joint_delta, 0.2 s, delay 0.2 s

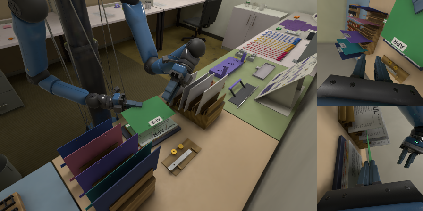R joints -25 -29 116 97 -16 -7, 403 1 96, 76 65 -2, 2 1 100, 4. L joints -3 27 108 54 -108 43, 556 17 239, 13 -78 -62, -10 61 -79, 26. Torso joints 675. Base. Camera 869 -364 656, -50 53 -68, 70 72 5

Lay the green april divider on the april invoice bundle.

R545534470464451534496 L500500501500500500500 B500500500
